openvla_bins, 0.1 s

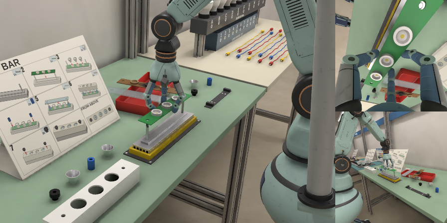R -12 -20 1242, -5 88 47, -86 -27 43, 55, tips 0 -38 146, 29 17 146, -29 17 146. Base. Camera 647, 5 -89 -45

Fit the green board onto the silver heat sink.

127 130 129 127 128 128 70 128 128 128 128 128 128 128 128 128 128 128 128
